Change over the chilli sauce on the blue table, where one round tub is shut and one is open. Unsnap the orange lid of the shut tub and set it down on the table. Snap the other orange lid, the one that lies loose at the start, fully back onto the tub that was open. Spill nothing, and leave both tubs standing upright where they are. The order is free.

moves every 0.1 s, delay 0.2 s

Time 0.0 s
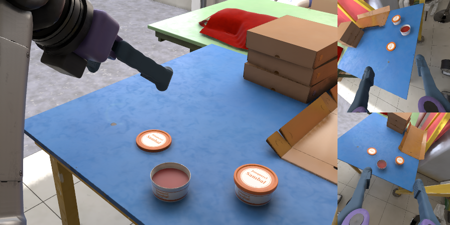C531 R488556366543568559583495445100e461580283 L418581467574566488471517406100e320589508

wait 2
Re503504504
Re506507509
Re507508510
Re507508510
R500500501e507508511
Re508508513
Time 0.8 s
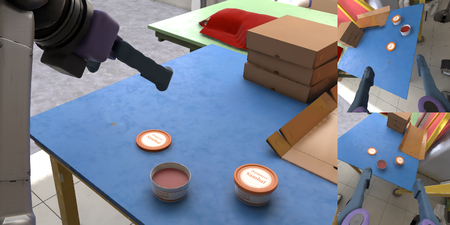C531 R488556366543568559583495445100e464583287 L418581467574566488470517406100e320589508

Re508509514
Re509510517
R500504505500499500500
R500512514499499501500e499501499
R501522524498498501500e493493487
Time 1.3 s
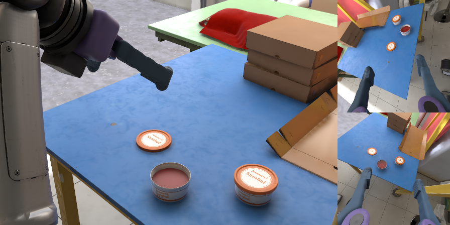C531 R488556367543568559583495445100e468588294 L418581467574566488471517406100e320589508

R501529533497497501500e495490488
R501533538497497502500
R501533539498497502500e502483496
R500532536498497502500e506484503
R500528532499497501500e510500515
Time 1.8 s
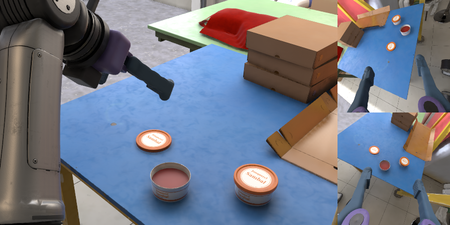C531 R489570383539573557586495448100e466580289 L418581467574566488471517406100e320589508

R501525531499497501500e514516527
R501527533499497502500e514522532
R501532537498497502500
R501535540497497502500
R501535541497496502500
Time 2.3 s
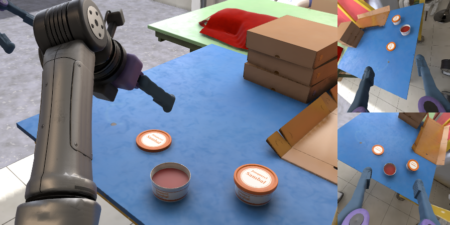C531 R490588403532576556589496454100e473588304 L418581467574566489471517406100e320589508

R501535541498496501500
R501536540498497501500
R501536540497497502500
R501536540497497502500
R502535540498497501500
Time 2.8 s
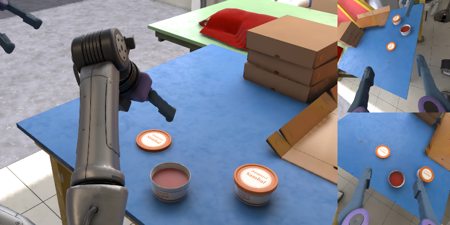C531 R490606423526580553591497459100e475601325 L418581467574566489471517406100e320589508

R502535540498497502500
R502536540498497502500
R502536540498497502500
R502536540497497502500
R502535540497497501500
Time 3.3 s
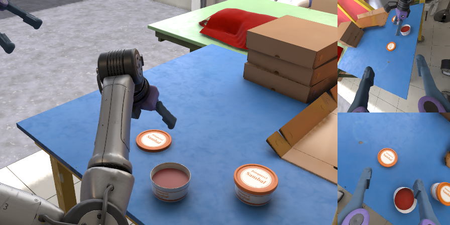C531 R491626445520584550594499465100e472608345 L418581467574566489471517406100e320589508

R502531535498498501500
R502525527499498501500
R502516517
R501509509
R501503504
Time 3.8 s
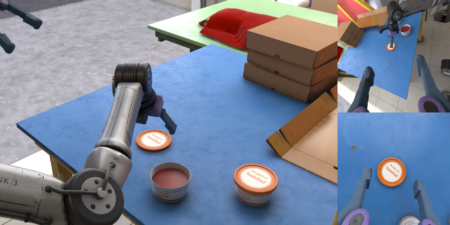C531 R492643464515587547596500470100e468610362 L418581467574566488471517406100e320589508

R501501501
hold
hold
hold
hold
R501510501
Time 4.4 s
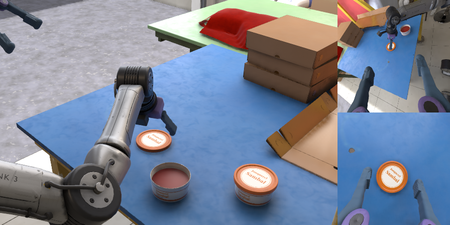C531 R492644465515587547595500470100e467610362 L418581467574566488470517406100e320589508

R502519502
R501520503
R501516503
R501513504
R501511503
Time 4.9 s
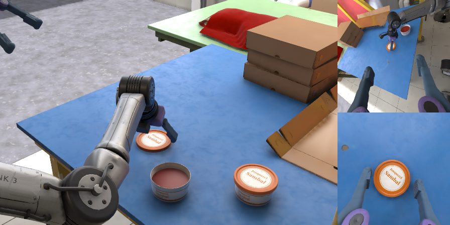C531 R493652466515587547595500470100e466612363 L418581467574566488471517406100e320589508

R500506502
hold
hold
R500500500500500500460
R500500500500500500460
R501500500500500500460
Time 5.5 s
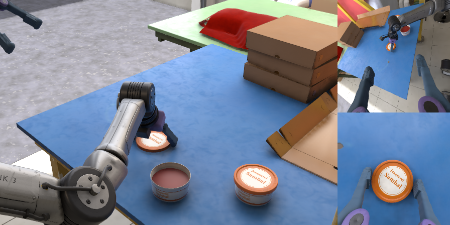C531 R493655467515587547595500470100e465613364 L418581467574566488470517406100e320589508

R501500500500500500490
R500500500500500500490
R500501500500500500490
hold
hold
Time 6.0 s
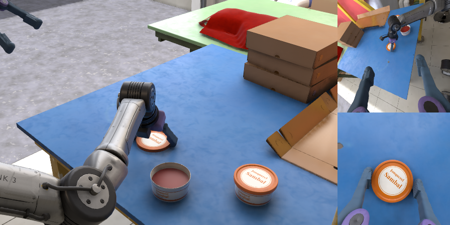C531 R493655467515587547595500470097e465612364 L418581467574566488470517406100e320589508

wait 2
R502491496500502500500
R504481491500504500500
R506469485500507500500
R508464479500509501500
R512471469500510501500e509497478
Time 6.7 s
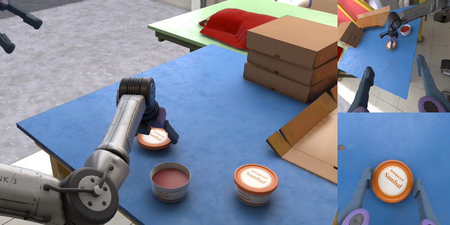C531 R494647463518587546593500464097e467611361 L418581467574566488470517406100e320589508

R515483460499511501500
R516494456499511500500
R516499456500510500500
R513501464500508500500
R509501474499506500500
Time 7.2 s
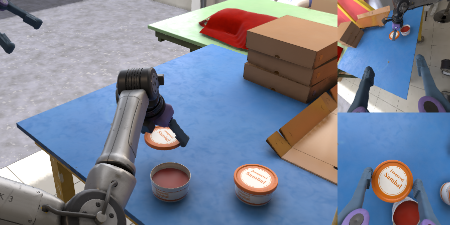C531 R502638442527587542585500447097e471610344 L418581467574566488470517406100e320589508

R505501485499504500500
R503501493
R502501497
hold
hold
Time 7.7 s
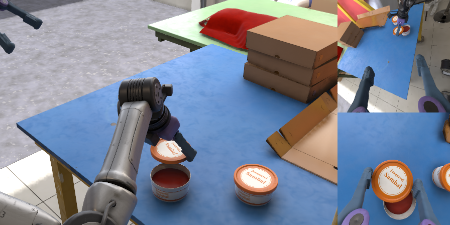C531 R505639434529587540581500441097e472610337 L418581467574566488470517406100e320589508

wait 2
R500501492
R499502483
R499504476
R499505473
R499504476
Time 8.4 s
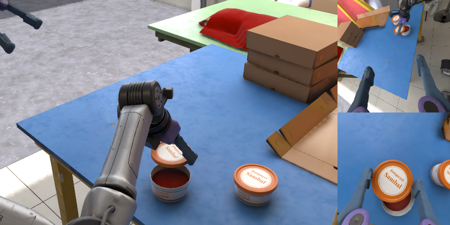C531 R505639429529587540581500441097e471610330 L418581467574566488470517406100e320589508

R499504481500500501500
R500505487
R500505492
R500505497
R500506499
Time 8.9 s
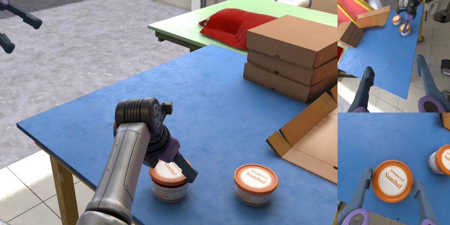C531 R504642419529587540581500442097e470608320 L418581467574566488470517406100e320589508

R500506500
R500506500
R500509500
R500512500
R500514500
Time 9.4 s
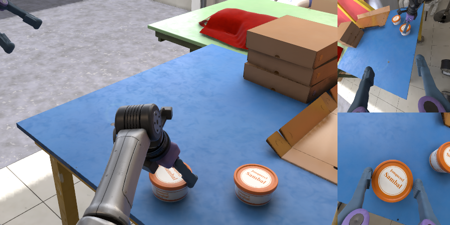C531 R504643418529587541581501442097e470609319 L418581467575566488470517406100e320589508

R500517500
hold
R500517499
hold
hold
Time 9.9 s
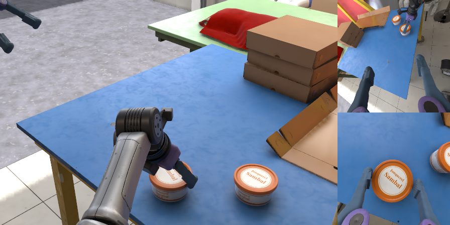C531 R504644419528586543581503442097e469609319 L418581467575566488471517406100e320589508

R500511499
R500504499
R500498499
R500492500
R500486504
R500486509
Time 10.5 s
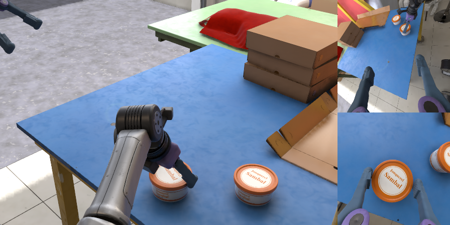C531 R504643418528587540581500442097e470608320 L418581467574566488470517406100e320589508

R501493518
R502498525
R501500526
R501500522
R500499514
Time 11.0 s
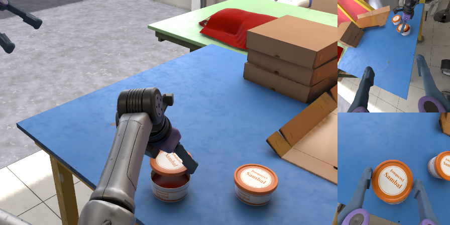C531 R505639427528587540581500442097e472609331 L418581467574566488471517406100e321589508

R500500507
hold
R500500501
hold
R500500501
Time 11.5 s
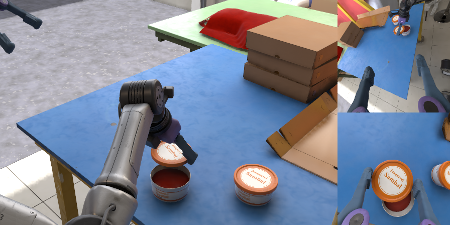C531 R505639433529587540581500442097e472610335 L418581467574566488470517406100e320589508

hold
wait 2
R500501493
R499502486499500500500
R499504479498500500500
R499505476498500500500
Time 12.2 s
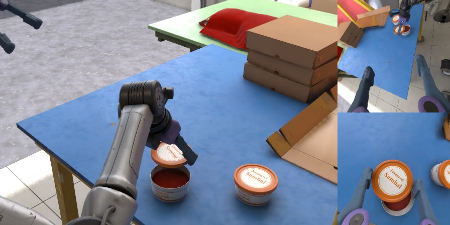C531 R505639430529587540581500441097e472609332 L418581467574566488470517406100e320589508

R499505478498500500500
R499504482
R499504488
R500505494
R500506497
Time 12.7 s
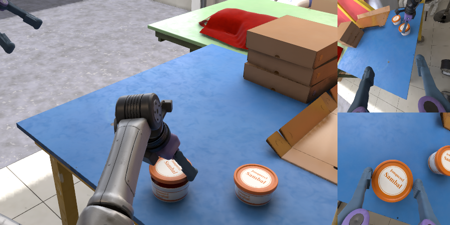C531 R504641419529588538581498442097e471608322 L418581467574566488470517406100e320589508

R500506498
R500506500
R500507500
R500510500499500500500
R500512500
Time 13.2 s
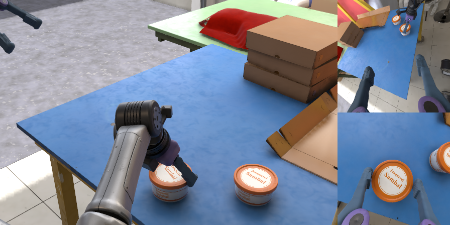C531 R504644419529588538581499442097e470608321 L418581467575566488470517406100e320589508

R500511500
R500512500
R500513500
hold
hold
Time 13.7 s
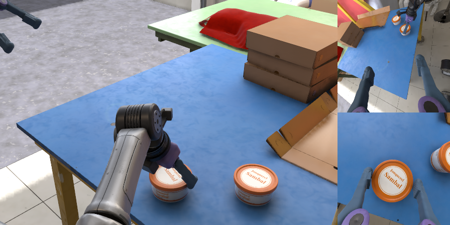C531 R504645419529588538581499442097e470609321 L418581467575566488471517406100e320589508

hold
hold
hold
hold
hold
